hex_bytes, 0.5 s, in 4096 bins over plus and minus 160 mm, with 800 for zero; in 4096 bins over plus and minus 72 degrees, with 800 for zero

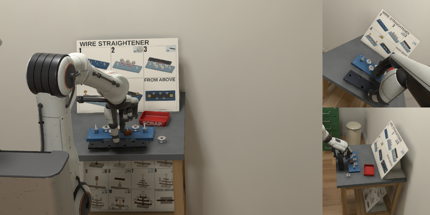R -198 932 1684, 0 100 5, 5 -5 100, 52, tips 21 28 177, 34 101 179, 9 101 178, -14 59 81, -31 58 74. Camera 994, -2 45 90, 100 4 0

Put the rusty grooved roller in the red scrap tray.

7BA8C270283B7FF8042B98046B08027F79617FC8019688028027F484680A7F4847
